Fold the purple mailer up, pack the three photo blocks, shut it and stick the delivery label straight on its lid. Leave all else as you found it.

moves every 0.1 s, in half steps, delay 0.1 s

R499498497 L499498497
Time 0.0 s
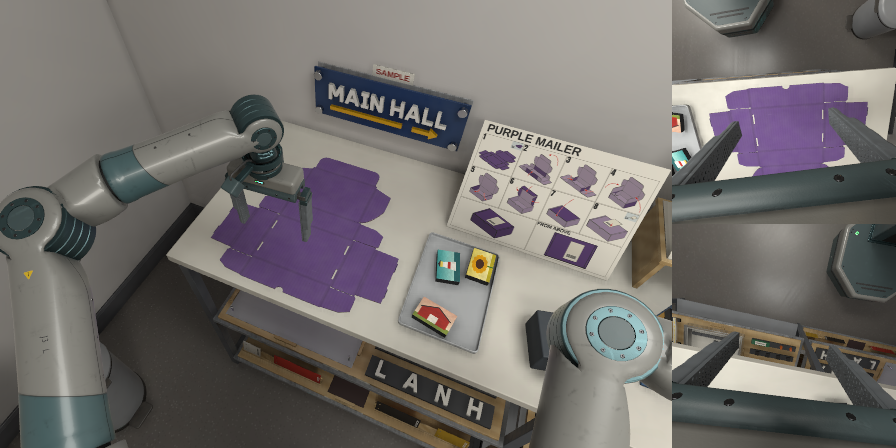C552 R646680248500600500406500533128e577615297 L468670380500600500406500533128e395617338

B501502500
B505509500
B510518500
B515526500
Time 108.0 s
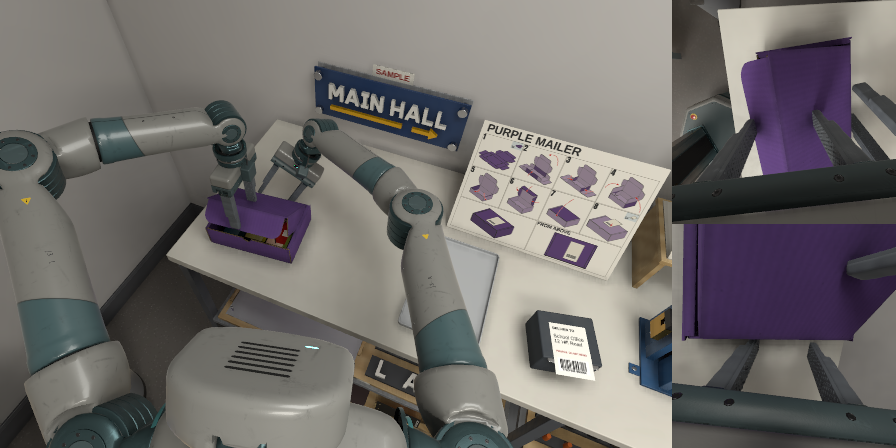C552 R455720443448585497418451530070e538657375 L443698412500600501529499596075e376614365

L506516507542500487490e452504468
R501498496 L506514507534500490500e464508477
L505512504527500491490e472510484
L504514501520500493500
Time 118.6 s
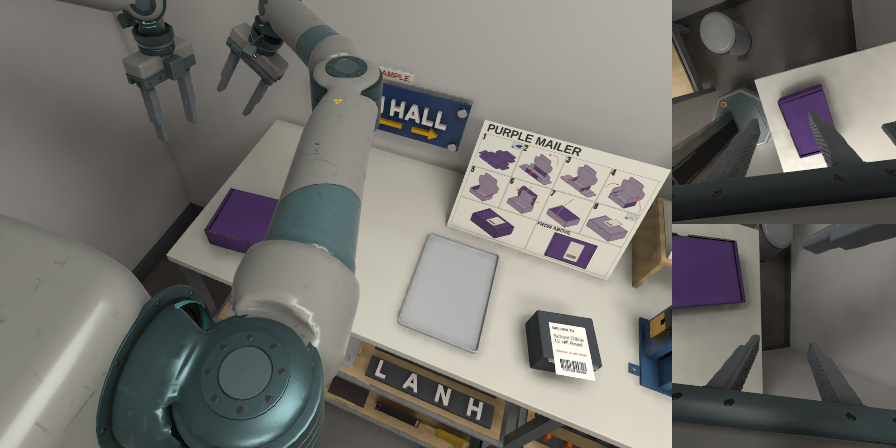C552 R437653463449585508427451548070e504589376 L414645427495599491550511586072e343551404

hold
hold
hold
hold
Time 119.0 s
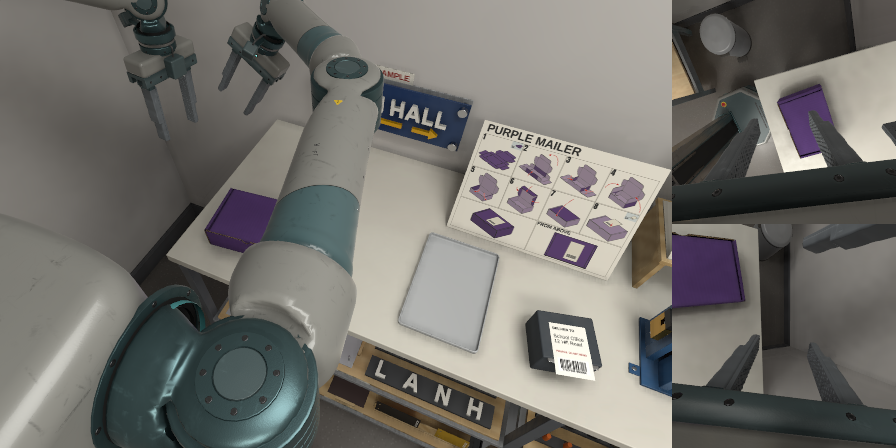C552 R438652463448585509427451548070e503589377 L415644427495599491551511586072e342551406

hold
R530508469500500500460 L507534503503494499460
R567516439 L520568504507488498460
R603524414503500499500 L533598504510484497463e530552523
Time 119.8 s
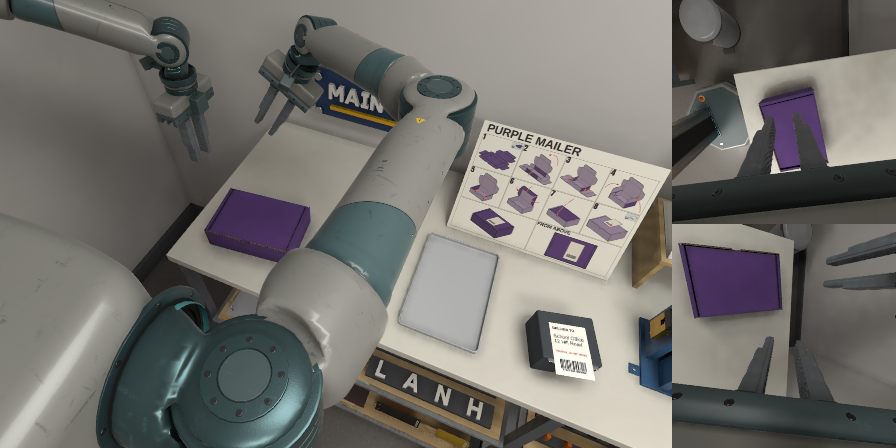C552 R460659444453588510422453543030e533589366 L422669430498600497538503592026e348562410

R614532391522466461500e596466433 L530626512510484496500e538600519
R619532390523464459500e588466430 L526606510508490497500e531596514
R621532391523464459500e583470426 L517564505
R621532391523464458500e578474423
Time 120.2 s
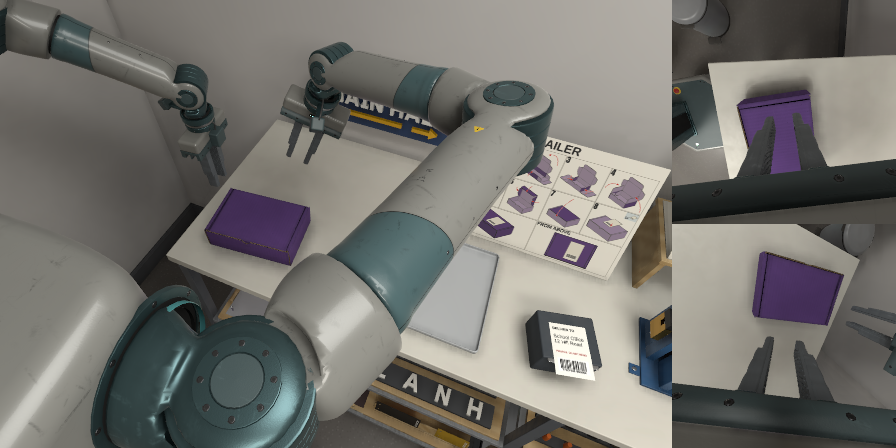C552 R480665425473595516407470519030e552583353 L426690432500600502530498595026e354577413

R622532389523466458500e576480416 L503502499
R620532388523466458500
R619532390523466458500
R617532394523464459500
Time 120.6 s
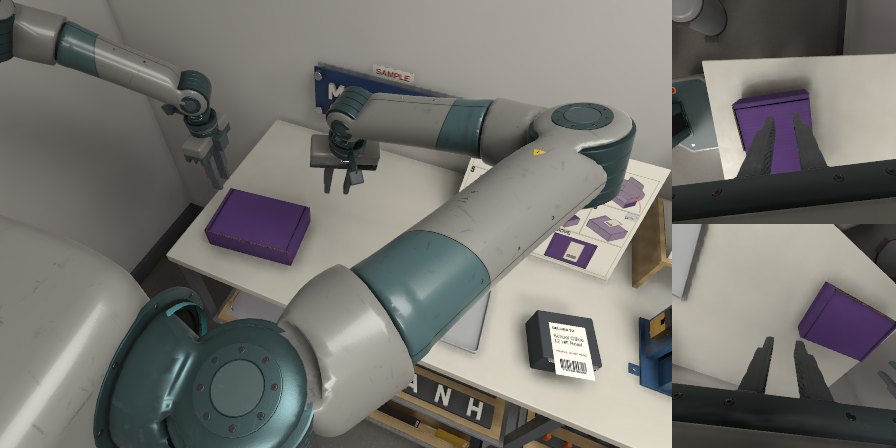C552 R502671405493596527400494495030e567579337 L427692432501600503530497595026e355580414

R617532394523466459500e565516390
R616534393523466459500e560526382
R613532394523466458500e558534370
R611532394523466459500e554556343 Le502504501
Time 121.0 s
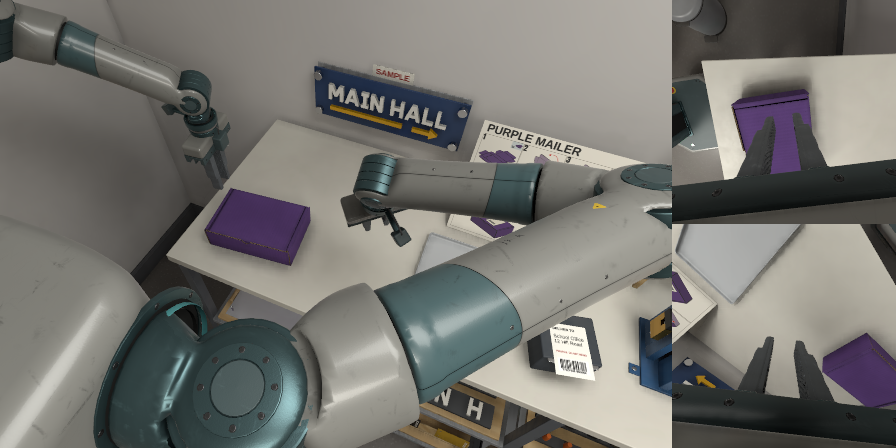C552 R524678386510590542406522474030e580582315 L427692433501600503529497596026e355580414

R610530395523466459500e545562322
R615532395524468460500e531558302
R614532397525468458500
R613530399524468460500
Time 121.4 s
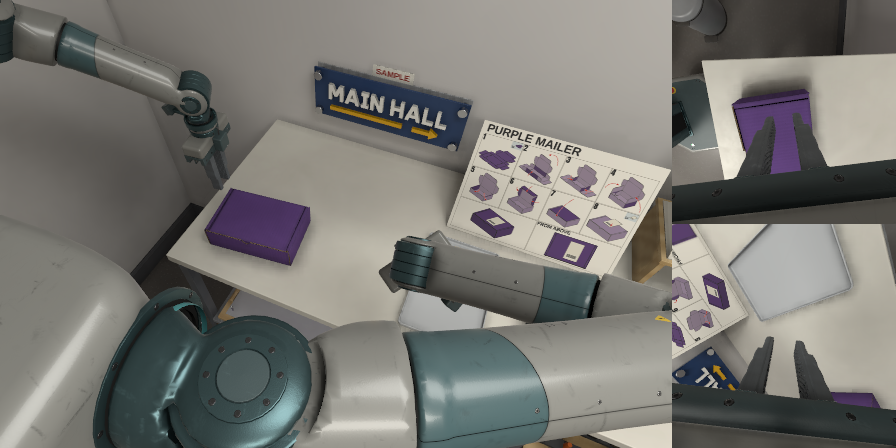C552 R545684367520579558422548461030e588592283 L427692432501600503529497596026e355581414

R608528401524468460500
R604526406524468462500
R593524412520470465500
R586522420519472469500
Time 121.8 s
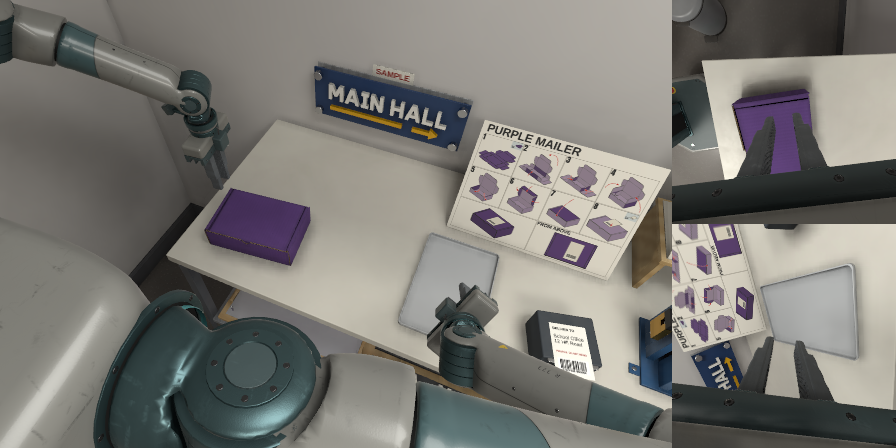C552 R565690349525564573445571457030e587593250 L427692432501600503529497596026e355581414

R582522425518476471500
R578522428518476471500e492486471
R578522428518476471500e500490494
R583524426518474471500e504500510
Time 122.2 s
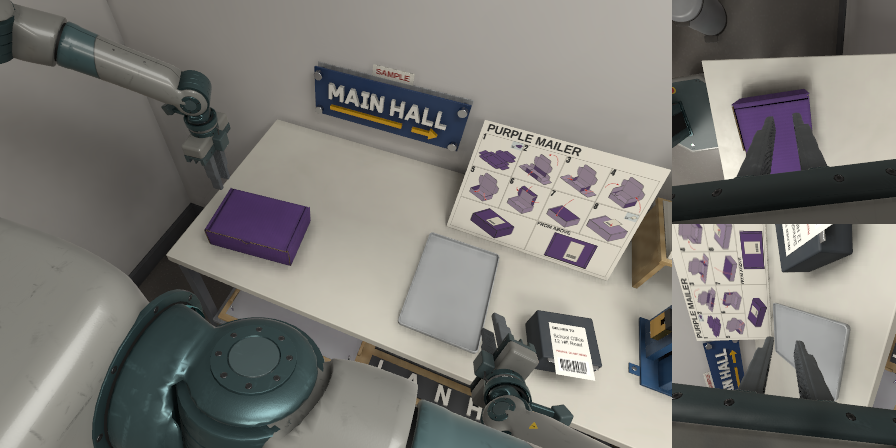C552 R581694336524551583466584458030e583590236 L427692432501600503529497596026e355581414

R590526420519472469500
R598530416518474471500
R606532413513480477500
R615538427508488486500e506554545
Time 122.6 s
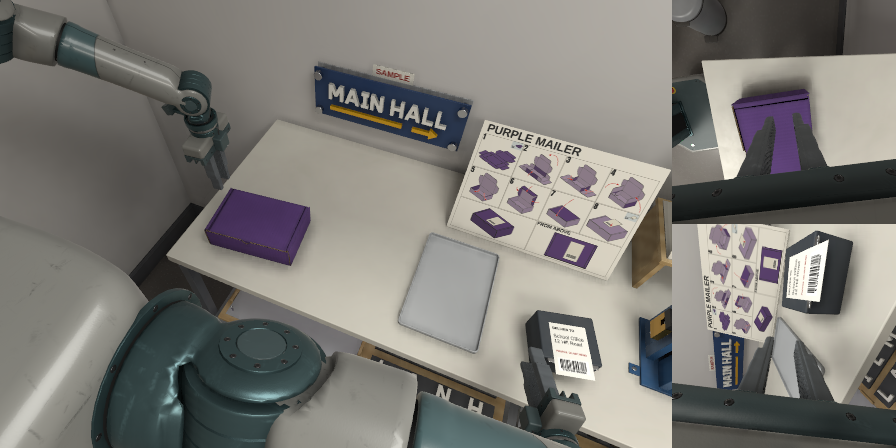C552 R598700321517537591489593464030e584591239 L427692432501600503530497595026e355581414

R621546451e504568545
R596540474
R556524488
R520504499
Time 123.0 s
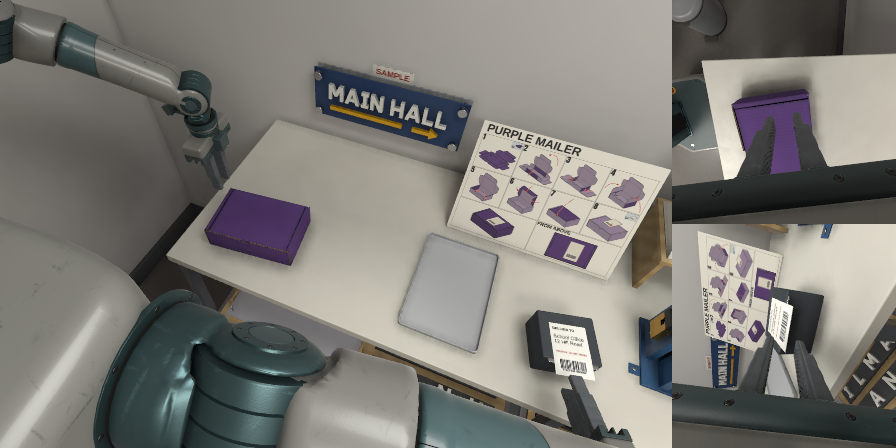C552 R617708312514534593494594466030e585601247 L427692433501600503529497596026e355581414

hold
hold
hold
hold
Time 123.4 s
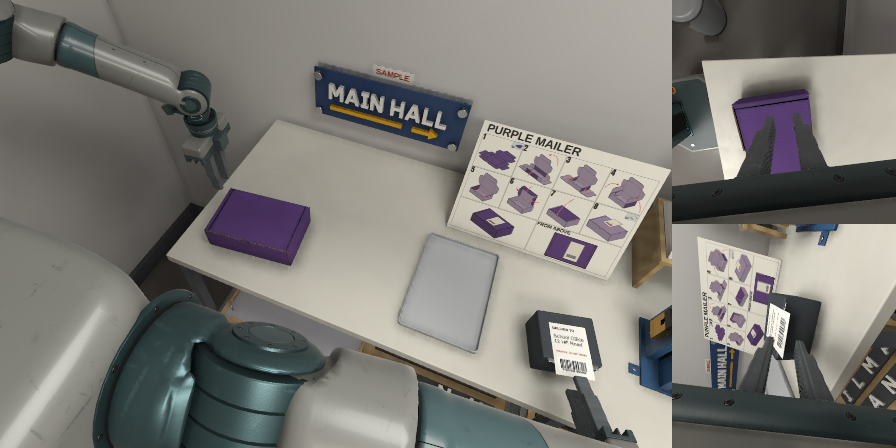C552 R619708312516534593494594466030e585603248 L427692432501600503530497595026e355581414

R498498499 L498498499
R496498499 L497500503
R494496498
hold
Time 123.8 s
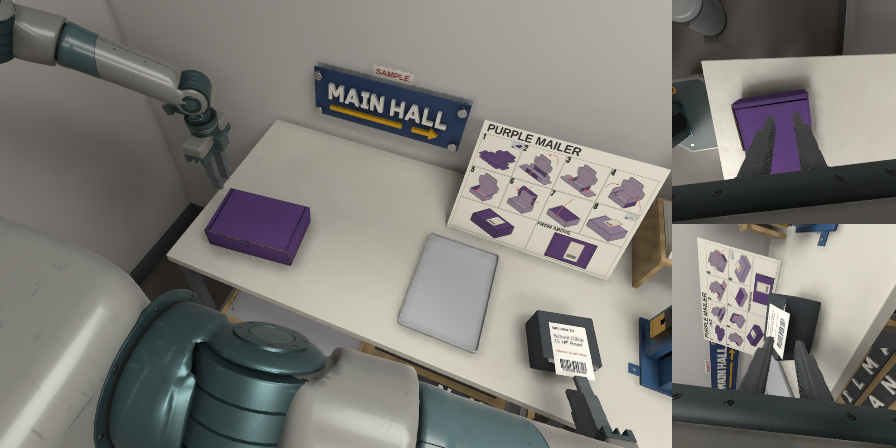C552 R619708312516534593494594466030e585603248 L427692433501600503530497595026e355581414

hold
hold
R509500516 L498498499
R518500535
R518500546
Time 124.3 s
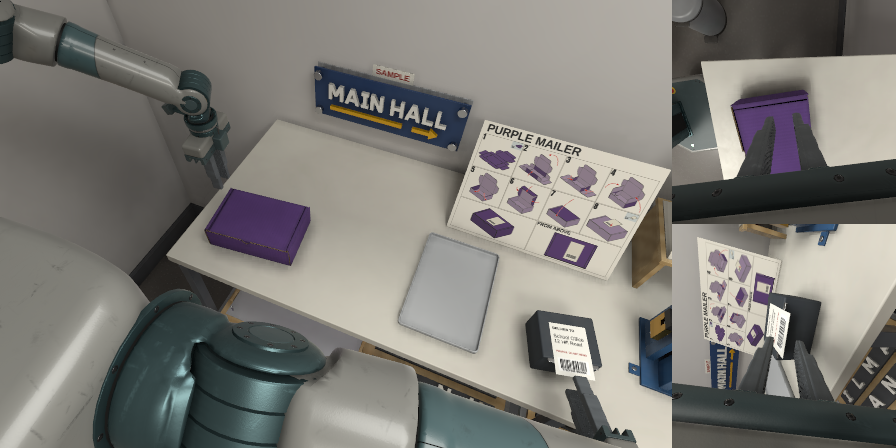C552 R619708312516534593494594466030e585603248 L427692433501600503529497596026e355581414

R513498544
R504498527
R500496511500502500500
hold
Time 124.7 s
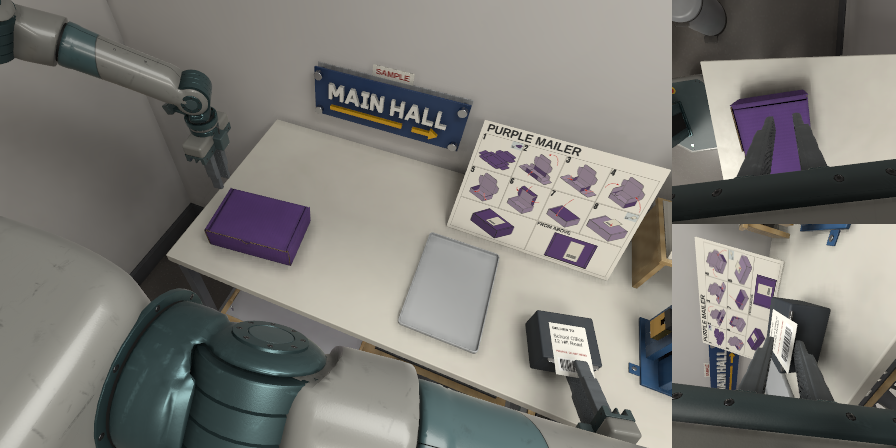C552 R622709320516534593494594466030e585604250 L427692433501600503530497596026e355581414

R499496497502500501470
R498498499
R498498499500500500500
hold
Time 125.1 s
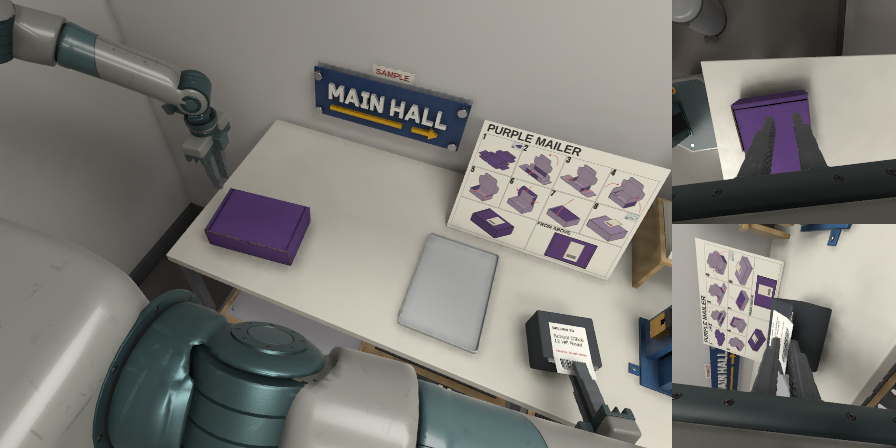C552 R622708320516534593494594467000e585605250 L427692433501600503530497595026e355581414

hold
hold
R498498499
R498496499
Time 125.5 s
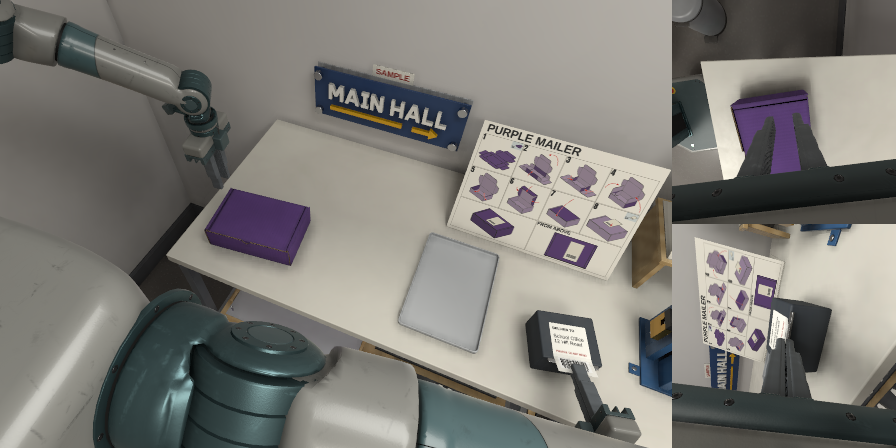C552 R622708320516534593494594466000e585605250 L427692433501600503529497596026e355581414

R497484492
R495468485
R493452474
R491442464
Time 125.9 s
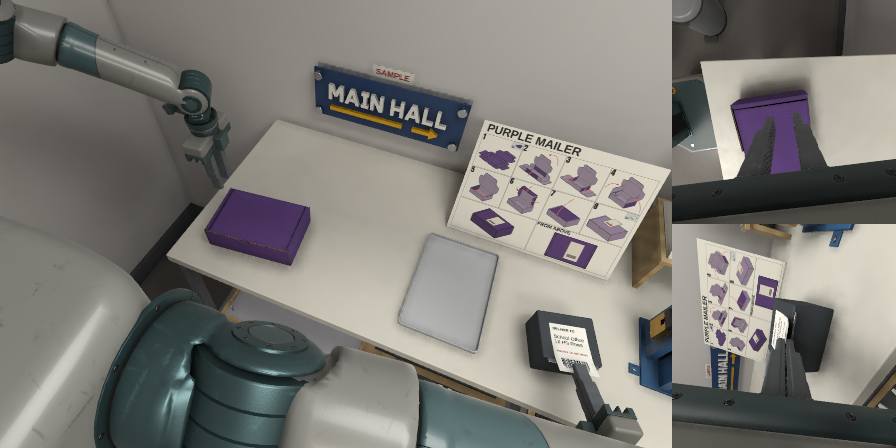C552 R622706320516534593494594466000e585602249 L427692433501600503529497596026e355581414

R490434455
R481430456
R446436479
R406450510500500500500
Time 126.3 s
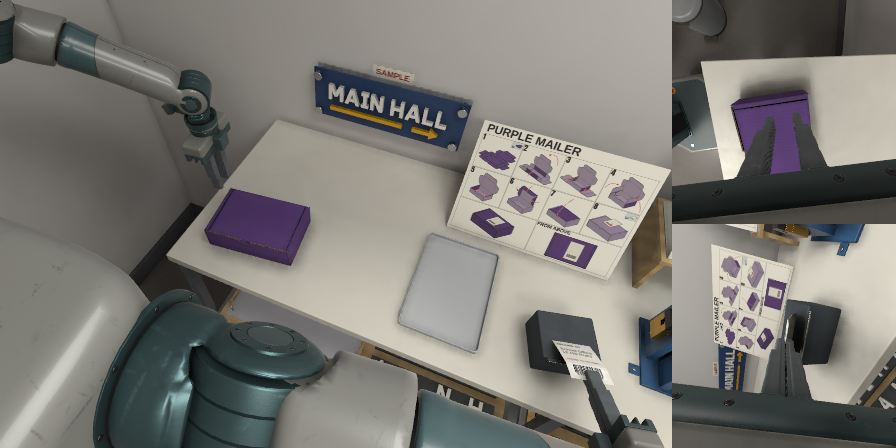C552 R620695313517534592494594466000e584591240 L427692433501600503530497595026e355581414

R378466542502502501500
R368478562
R366488572502502501500
R367494574500502500500
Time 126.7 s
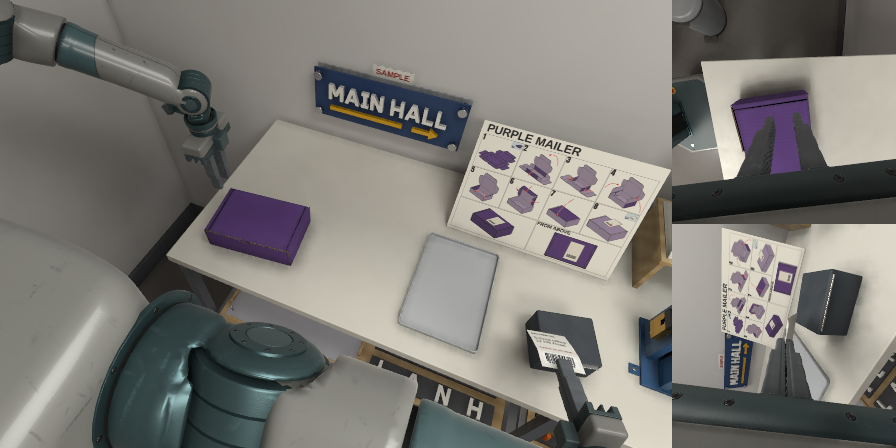C552 R602689318518534592493594467000e582584234 L427692433501600503530497596026e355581414

R368498577
R368498577500502500500
R368498577
R368498577
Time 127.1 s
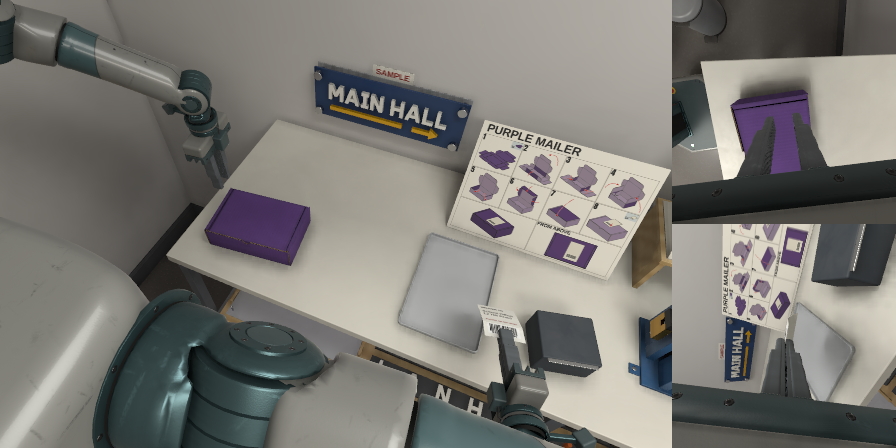C552 R578688332520534592493594467000e584589238 L427692433501600503529497596026e355581414

R370498578500502500500e511578582
R370500578e507586595
R371498580500502500500
R370500578500502500500
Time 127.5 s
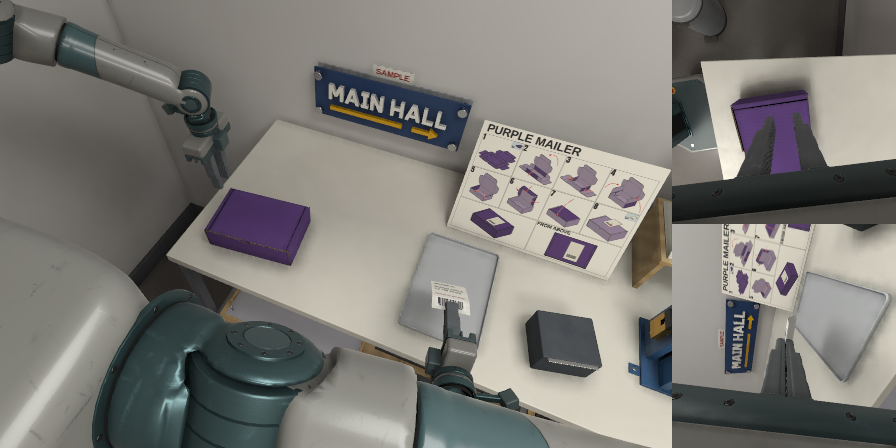C552 R555688347522534591492594467000e586602251 L427692433501600503530497595026e355581414

R370500578
R371500576500502500500e467606631
R370498578500502500500e454606639
R370498578501504498500e438608641
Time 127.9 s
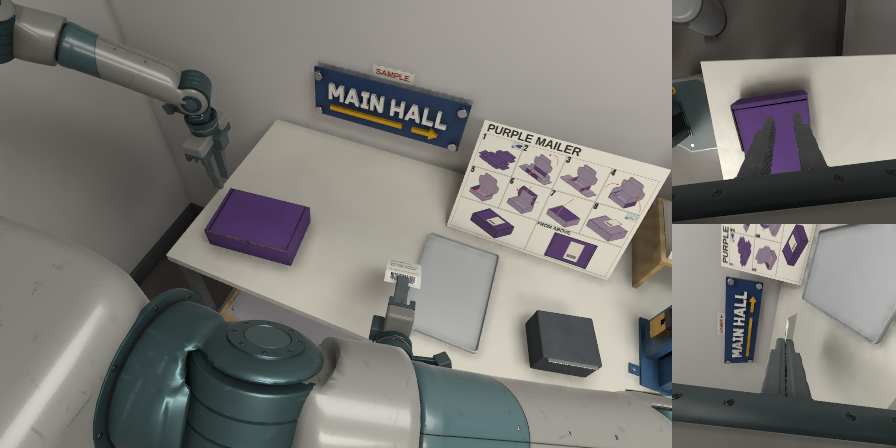C552 R532689361523534591491594467000e583621272 L427692433501600503529497596026e355581414

R370498578e425604636
R368500577500504500500e413596631
R370500578e402586627
R370500578e394576621
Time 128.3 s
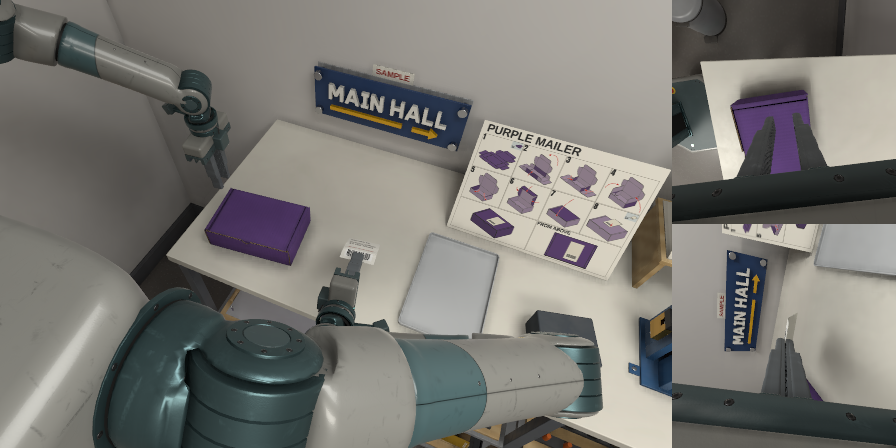C552 R509689376525534591491594467000e570640297 L427692433501600503530497596026e355581414

R371500576502502501500e388566615
R371498576502504501500e382558608
R371500576e377548599
R371502576e374540590
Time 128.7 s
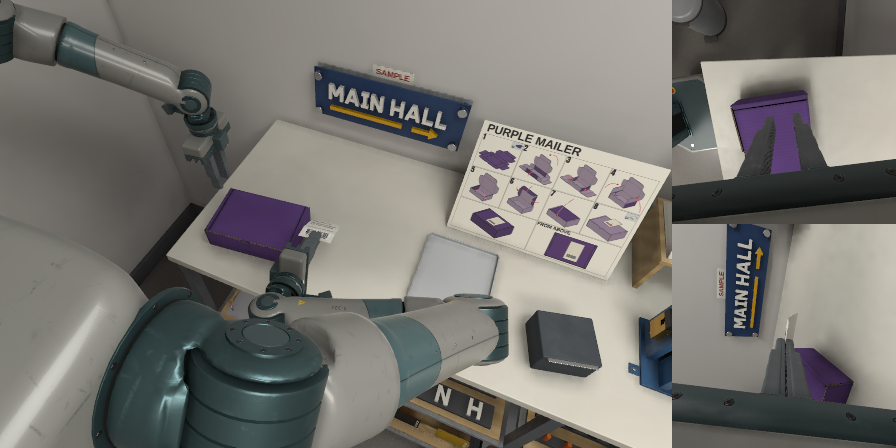C552 R486689391526534590490594468000e550653319 L427692433501600503530497596026e355581414

R373504576e375530582
R373506576e374524573
R375518575e377520561
R385528568e385516547
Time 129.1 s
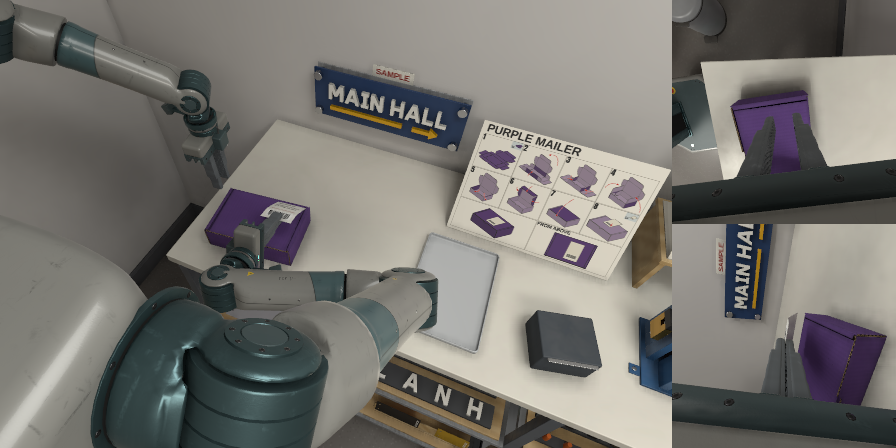C552 R462690406528533590490594468000e527660334 L427692433501600503530497596026e355581414

R425524543
R465512518
hold
hold
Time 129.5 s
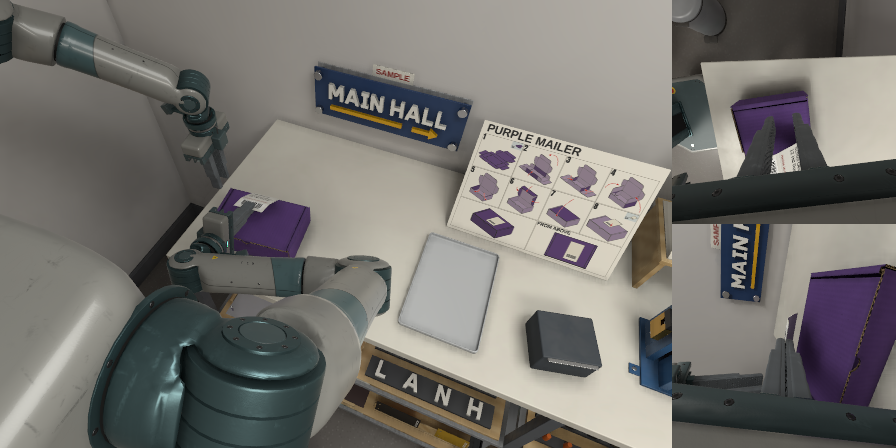C552 R447694415528534590490594468000e511662340 L426692433501600503530497596026e355581414

hold
hold
hold
R501498496
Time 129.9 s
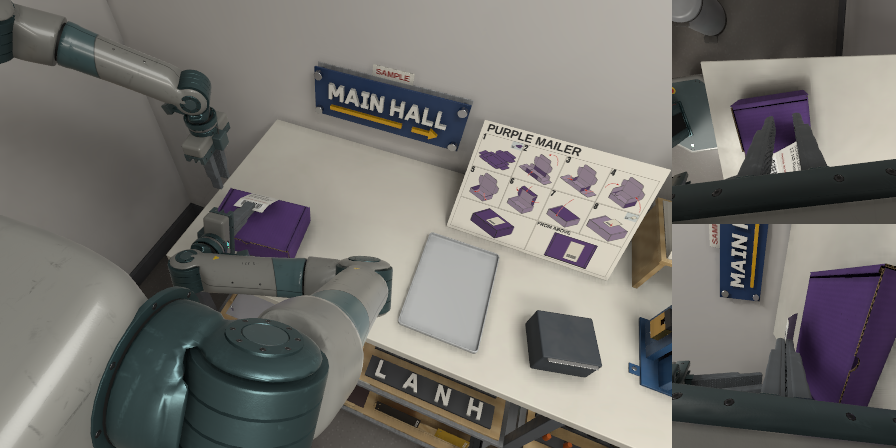C552 R447695415527534590490594468000e511662340 L427692433501600503530497595026e355581414

hold
hold
hold
hold
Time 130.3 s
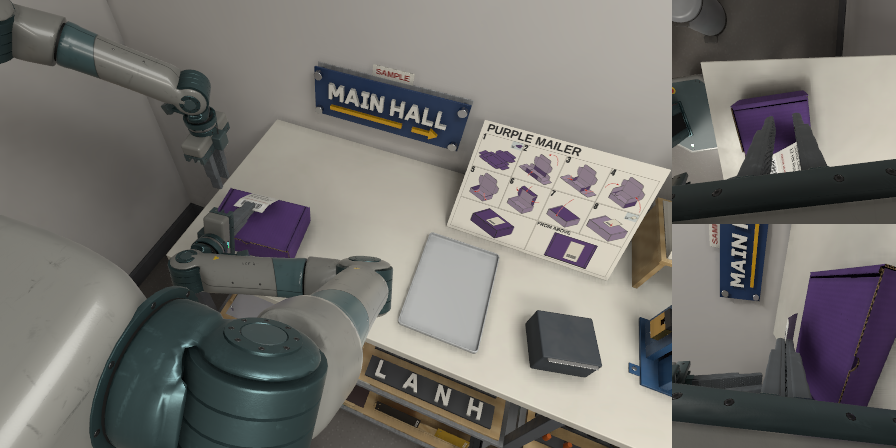C552 R447695415527534590490594468000e512662340 L427692433501600503529497596026e355581414

R500510494500502500500
R500520489
R498526488500502500500
R499522491 L507500494
R498526488 L540512486
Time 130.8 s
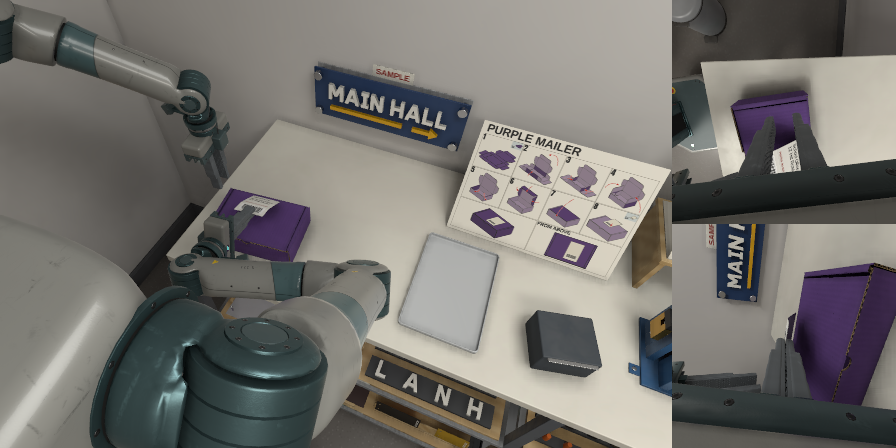C552 R447698414528534590490594468000e511664339 L427692433501600503529497596026e355581414

R497532481 L579526475e577530507
R495536479e497510490 L606538467500500500500e604536505
R497536480e491512490 L609546464e608542500
R498532482 L583556469e588546496
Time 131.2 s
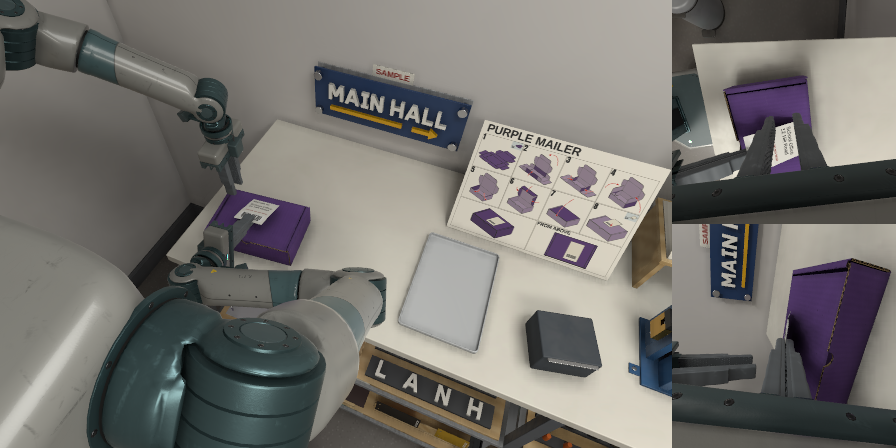C552 R446703412528534590490594468000e509666337 L438696430501600502530497595026e366584414

R495530485 L555564476
R497518490 L526560484
L510550491
L502540494
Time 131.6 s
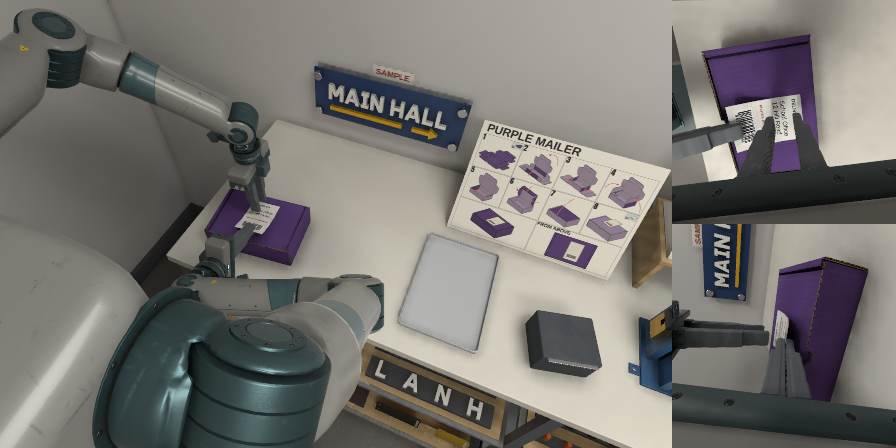C552 R446709409528534590490594468000e508668334 L450707426500600502529498596026e379593413

L501530496
L501518496
R498494499500500500500
hold
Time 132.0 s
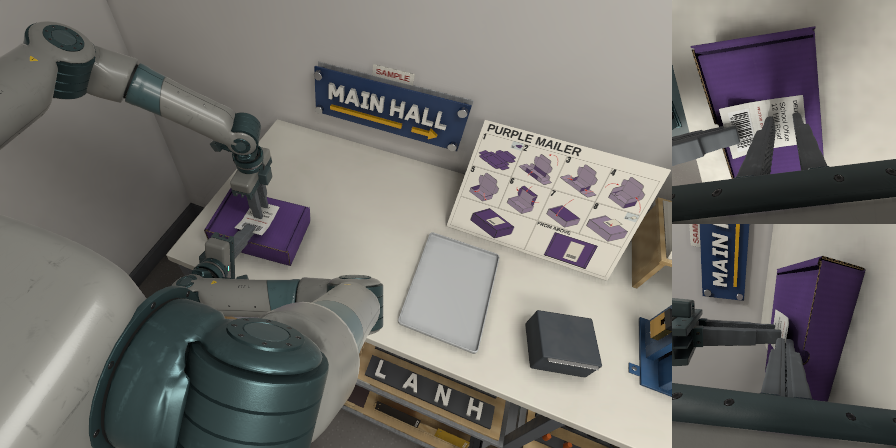C552 R446710409528534590490594467000e508668334 L450712425501600502529498596027e380597413

hold
R500488500503500499512
R500482500
R500488494 L499508497
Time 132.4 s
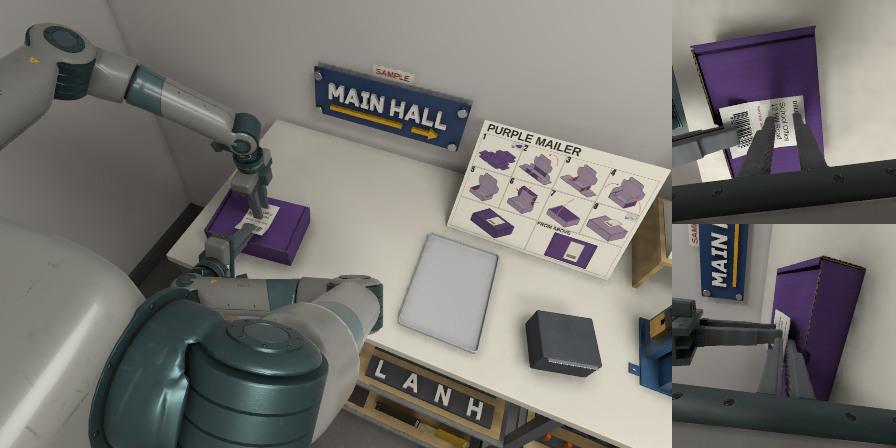C552 R445709410528535589489594467012e508668335 L450713425500600502530498595026e380597413

R499494487
R495498479
R493496469 L499506497
R489496463 L499498497
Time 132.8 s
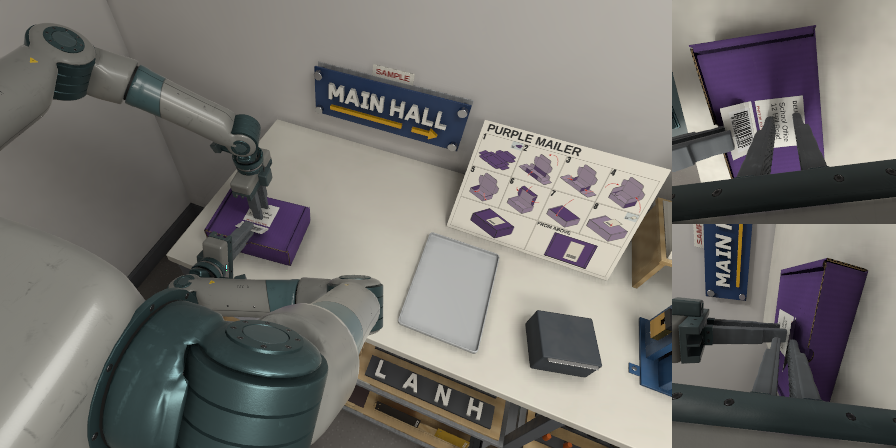C552 R445707408528534590490594467012e508668334 L450713425501600503530497595026e380597413

R496494462 L498488495
R531490459e536500486 L494476483
R575484459500500500538e576488481 L489468468
R604478460497500501500e607474476 L487476452
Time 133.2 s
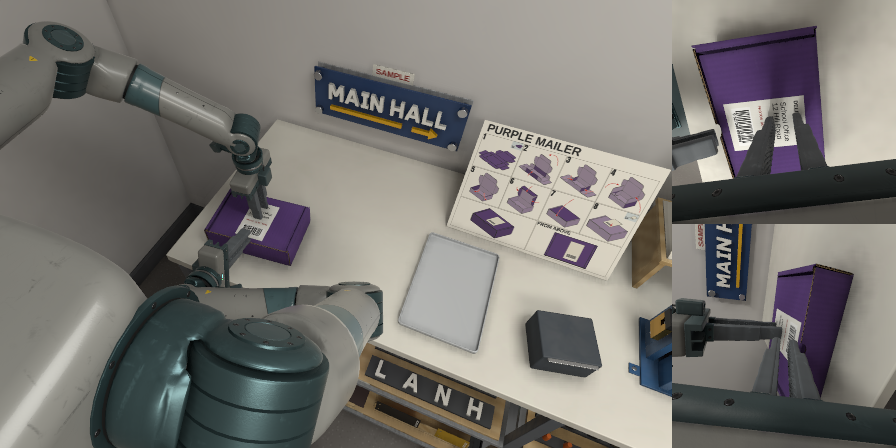C552 R445707401528534590490594467012e509670332 L450711424501600503529497596026e379596413

R614474463492500503500e616466473 L487492445
R615472470485500505500e617456471 L490510460
R614472474483502504500e617448471 L492522477
R612470478481502505500e614438468 L495526491
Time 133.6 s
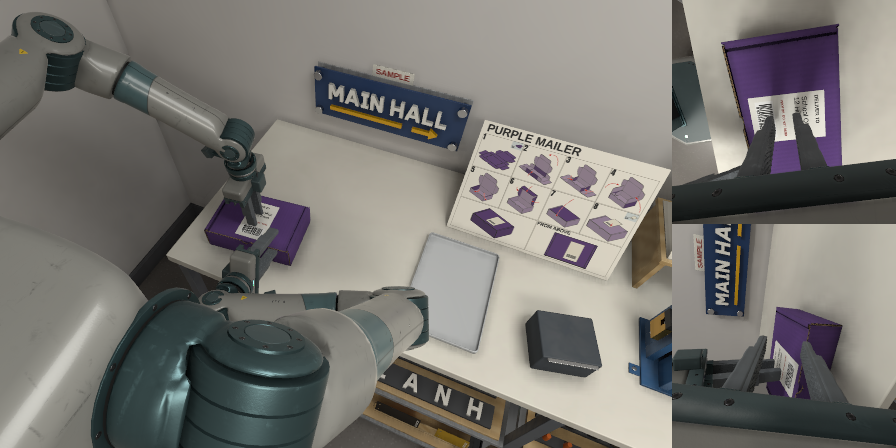C552 R465703395527539588488592463050e529664326 L448709416501600503530497595026e377593414

R606472477483502506500e607436465 L497522497
R573478484488500504500e573454473 L499512497
R534488490
hold
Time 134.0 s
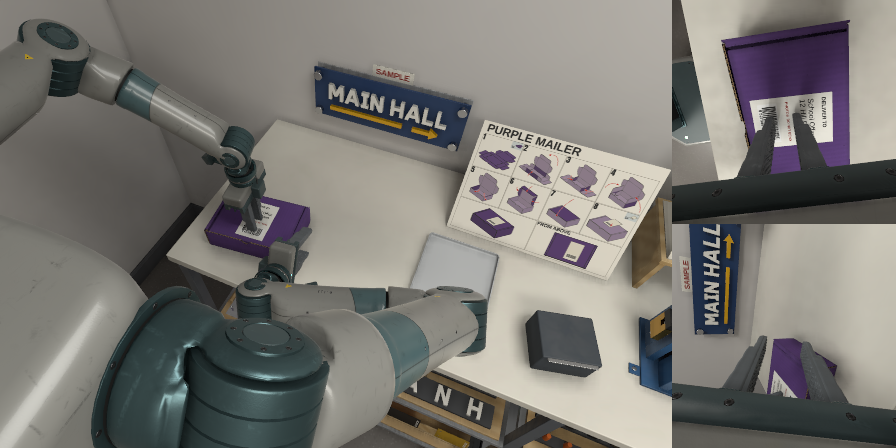C552 R483698391526549583485587453050e548654320 L447713416501600503529497596026e377596413

hold
hold
hold
hold
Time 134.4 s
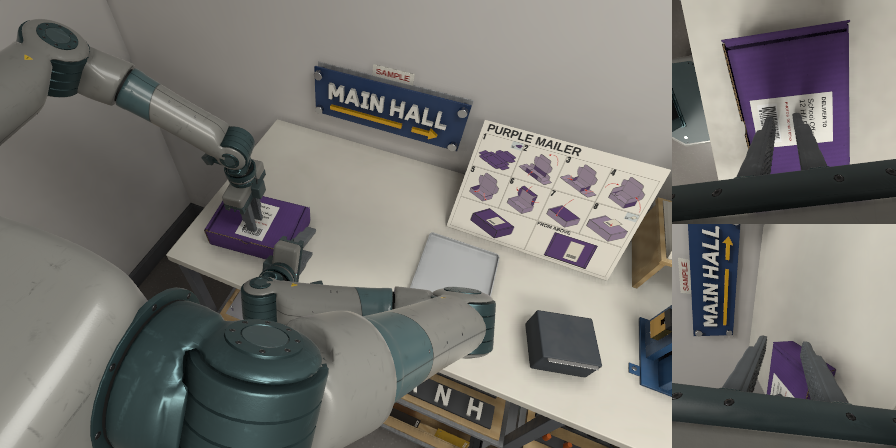C552 R484698391526550583485587452050e549653320 L447713416501600503529497596026e377596413

L499490497
L499474497e499480502
L494448500e488462504
L485430500500500500534e479450505
L457426506e453446505
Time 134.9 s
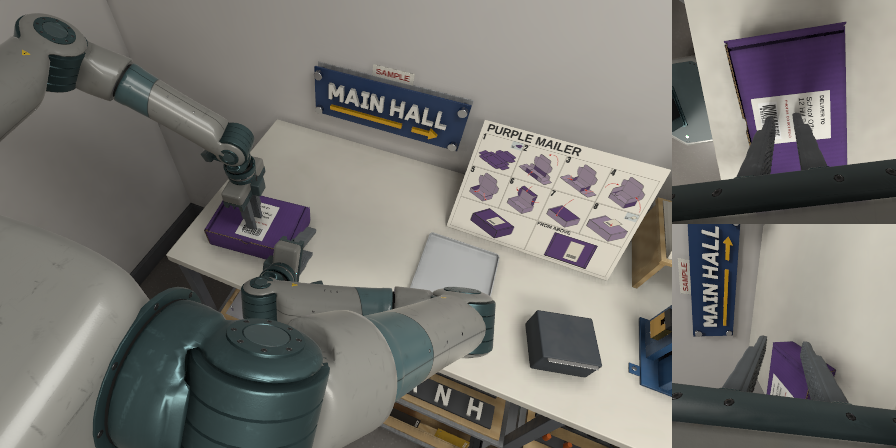C552 R484698391526550583485587452050e549653320 L447709416501600503530497595026e377593414

L430432513
L409438518
L405440518
L403440517e401452489
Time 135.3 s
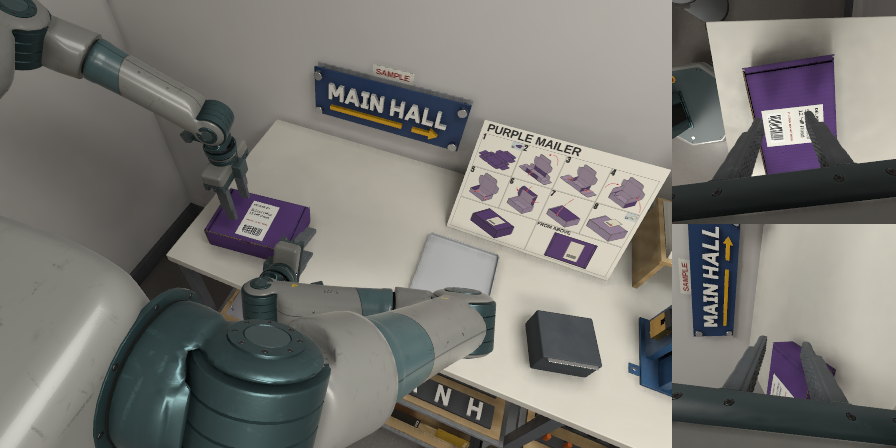C552 R484698391526550583485587453050e549653320 L437697418501600503529497595060e365583414

L410442516
L438460510
hold
hold
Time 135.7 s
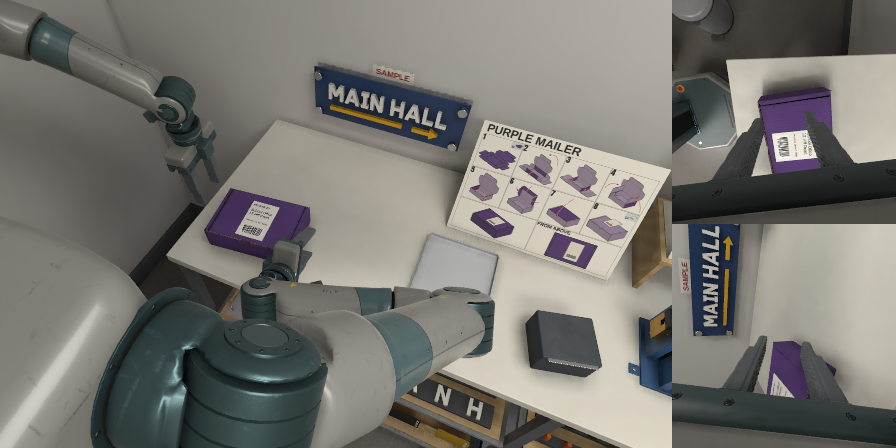C552 R484698391526550583485587452050e549653320 L421687421502600503529497596060e348575412

hold
hold
hold
hold
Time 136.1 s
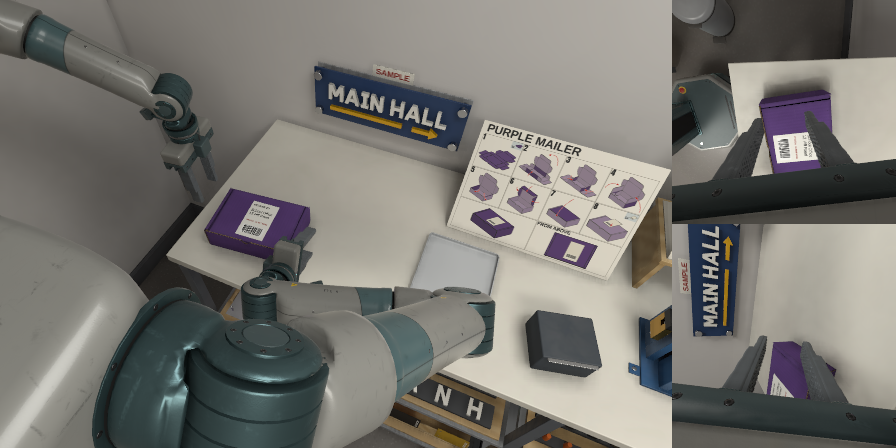C552 R484698391526550583485587452050e549653320 L420687422501600503530497596060e347574412

hold
L500496496
hold
hold
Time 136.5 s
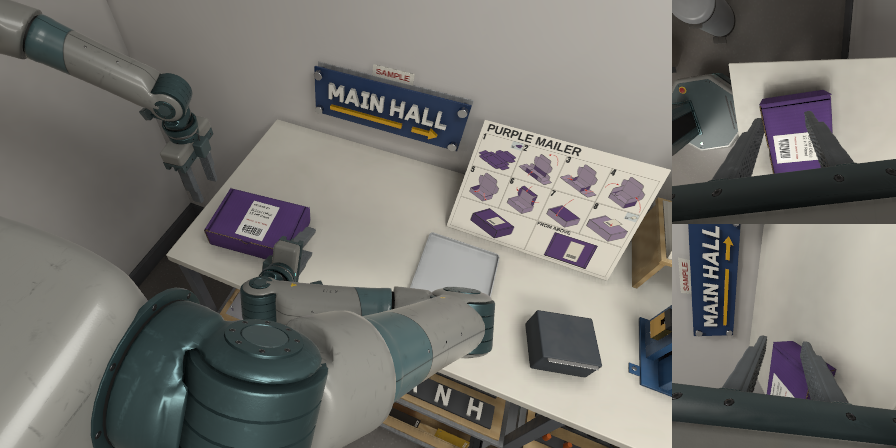C552 R484698391526550583485587453050e549653320 L420686421501600503529497596060e347574412

hold
hold
hold
hold
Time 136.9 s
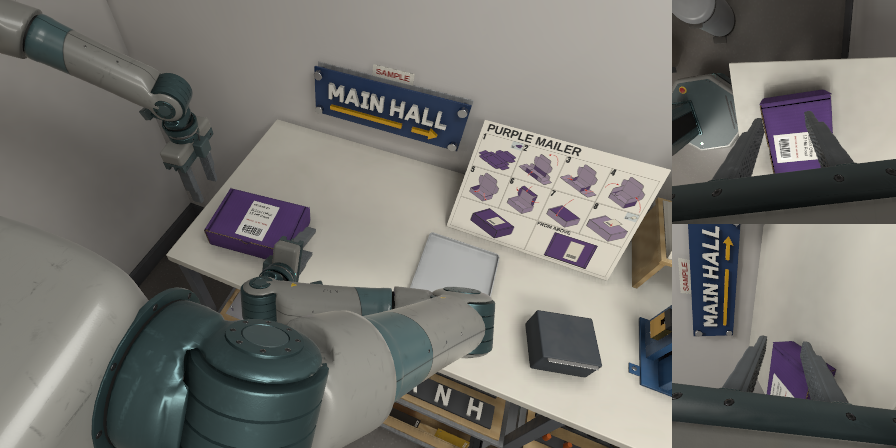C552 R484698391526550583485587452050e549653320 L420686421501600503529497596060e347574412

hold
hold
hold
hold
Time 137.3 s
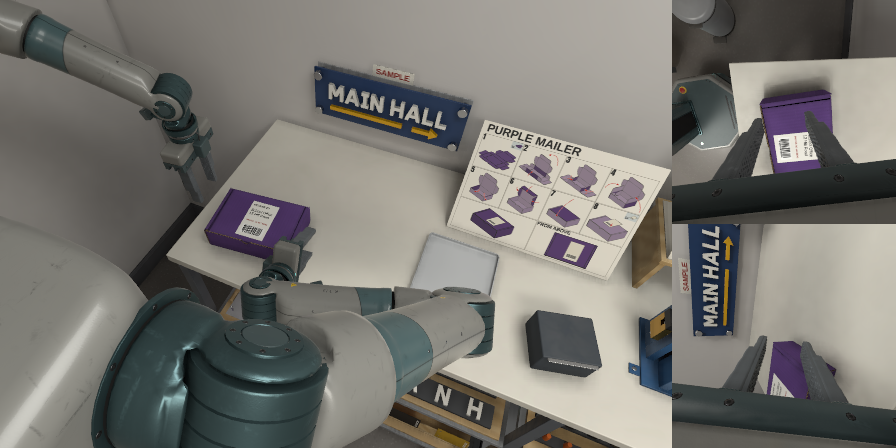C552 R484698391526550583485587452050e549653320 L420686421501600503529497596060e347574412

done
